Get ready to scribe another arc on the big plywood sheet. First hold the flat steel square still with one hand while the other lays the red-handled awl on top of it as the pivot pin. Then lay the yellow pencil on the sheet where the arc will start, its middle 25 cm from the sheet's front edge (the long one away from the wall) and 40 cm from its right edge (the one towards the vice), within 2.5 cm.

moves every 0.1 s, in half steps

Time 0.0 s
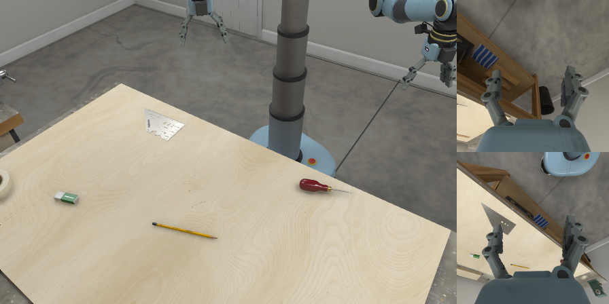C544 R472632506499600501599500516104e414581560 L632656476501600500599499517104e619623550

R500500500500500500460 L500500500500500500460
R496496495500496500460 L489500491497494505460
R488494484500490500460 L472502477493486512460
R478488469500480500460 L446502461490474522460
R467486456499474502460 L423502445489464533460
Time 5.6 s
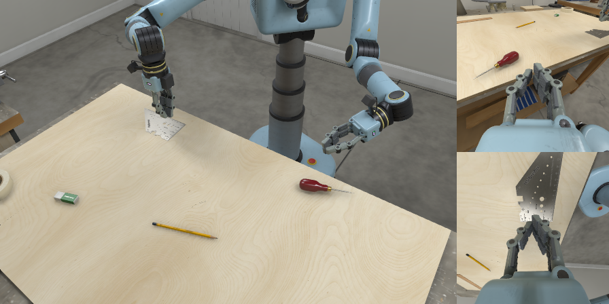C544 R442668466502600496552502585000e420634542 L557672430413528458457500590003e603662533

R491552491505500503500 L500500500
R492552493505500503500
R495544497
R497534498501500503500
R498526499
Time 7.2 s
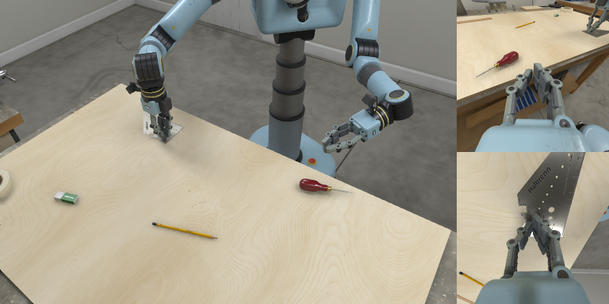C544 R438682459500600500552500585000e432647535 L557671430413528458457500590003e602662533

R500518410
R523518403
R548518406498502499500
R573518419
R590520434497502501500
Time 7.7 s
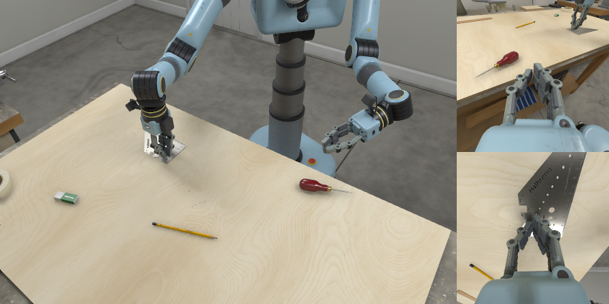C544 R445682438500600501554499584000e453648513 L557671430413528458457500590003e602662533

R601520447
R605520456
R607520464
R609520469
R611520473500502496500
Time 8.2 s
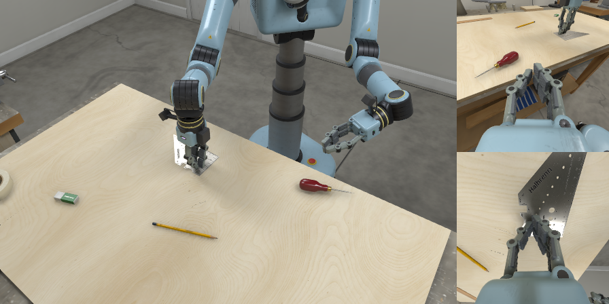C544 R470682427498600500555501584000e473648503 L557671430413528458457500590003e602662533

R612520476
R613520478
R612522480
R614522481
R614522481
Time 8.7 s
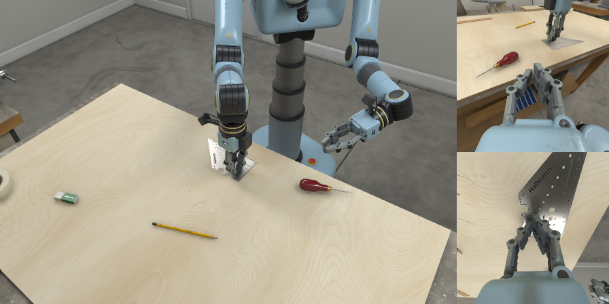C544 R494682422499600500555501583000e492645498 L557671430413528458457500590003e602662533

R612522480
R609522481499502497500
R601522483
R588524485
R569524488
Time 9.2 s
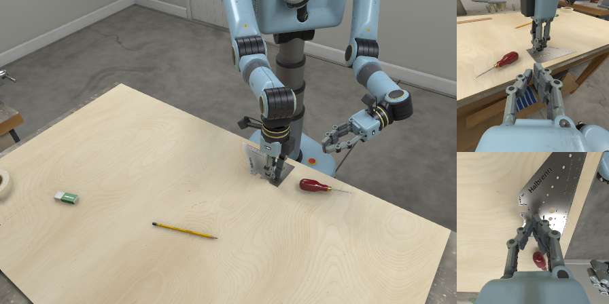C544 R519682417498600500556501583000e508635494 L557671430413528458457500590003e602662533

R551524492
R533524494
hold
hold
hold
